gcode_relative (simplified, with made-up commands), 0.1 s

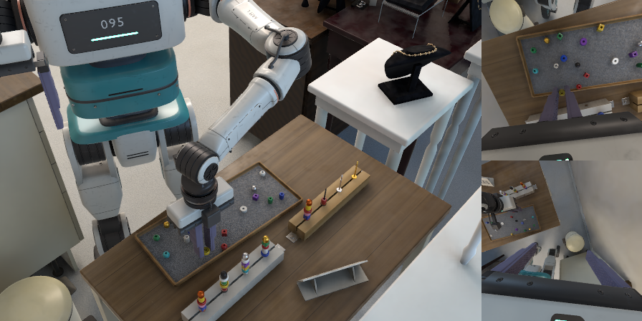R 426 -200 384, 0 0 -100, 0 -100 0, 128. L 523 84 47, 0 0 -100, -36 93 0, 17. Camera 1153 -35 966, -66 21 -72, 30 95 0

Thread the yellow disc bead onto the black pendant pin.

T2 G91 G1 X-2.9 Y17.4 Z11.4 A0.1 B0.1 C1.9 S11.3
